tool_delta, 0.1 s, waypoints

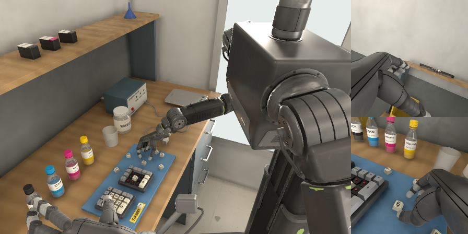R -106 695 725, -16 86 -49, -95 0 31, 17, tips 13 19 104, 13 60 105, 5 37 62, -8 33 56, -18 33 50. L -137 308 221, -56 26 78, 80 42 43, 81, tips 13 10 103, 18 -89 104, 3 -89 105, -11 -90 102, -24 -88 86. Base. Camera 732, 1 57 82, 100 -3 0

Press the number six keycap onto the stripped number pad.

R505500510500500500494t500505500i500496500m500500500r500500500l500500500 L500500499 B500500500
